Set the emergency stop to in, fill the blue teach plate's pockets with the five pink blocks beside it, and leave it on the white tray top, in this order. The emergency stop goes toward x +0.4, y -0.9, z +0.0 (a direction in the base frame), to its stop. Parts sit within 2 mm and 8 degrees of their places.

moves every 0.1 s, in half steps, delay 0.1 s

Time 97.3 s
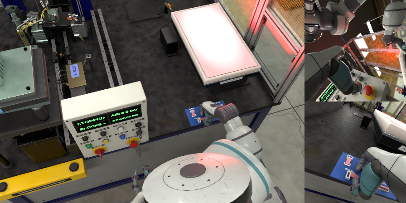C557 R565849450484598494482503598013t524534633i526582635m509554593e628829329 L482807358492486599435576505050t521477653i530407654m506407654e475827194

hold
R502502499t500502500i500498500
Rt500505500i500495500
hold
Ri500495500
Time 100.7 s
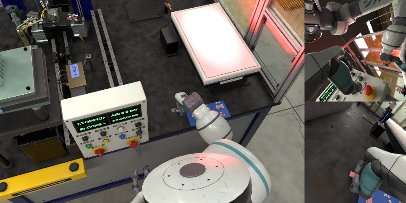C557 R532849465501600496480504598002t524540633i527571635m509555585e611834362 L482807358491486599435576505050t521477653i530407654m506407654e475827194

R492518502m500500497
R499510498t501503499i501497498m500500499
R502506499500498500500i500498499m500500501
hold
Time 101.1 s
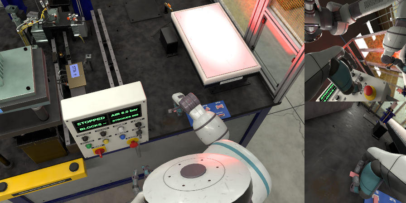C557 R530852466501600496480504598002t524541633i527571636m509555582e608835363 L482807358492486599435576505050t521477653i530407654m506407654e475827194

Ri500497499
hold
Rt501504499i501496499m500500499
Rt500502499i500498499
Rt499500500i500500499m500500501
Rt500499500i500501500m500500501
Rt500499500
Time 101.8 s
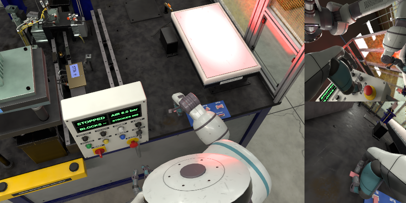C557 R530852466501600496479504598003t524540633i527571635m509555583e609834363 L482807358492486599435576505050t521477653i530407654m506407654e475827194

Rt501498500i500502500
Rt500498500i499503501
Rt500495500i499507501
Rt500495500i498512501m500499504
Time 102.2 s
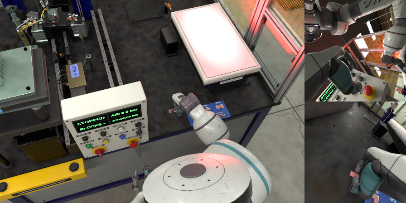C557 R530852466501600496479504598004t524538633i527572634m509555584e609834363 L482807358492486599435576505050t521477653i530407654m506407654e475827194

Rt500497500i498513501m500499506
R500504500t500500501i498511501m500500507
R500500500t500501500
R502496499i499505502m500500503
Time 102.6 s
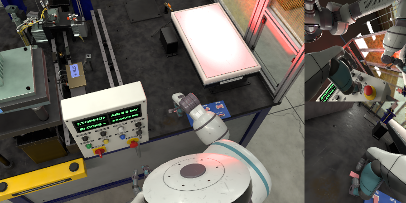C557 R530852466501600496479504598013t524534633i526583634m509554590e609834363 L482807358492486599435576505050t521477653i530407654m506407654e475827194

R503488498499502505500t500502499i500500501
R507476496495502512500t500503499i500495499m500500497
R513472495492502526500m500499496
R521476493486504540500i500496499
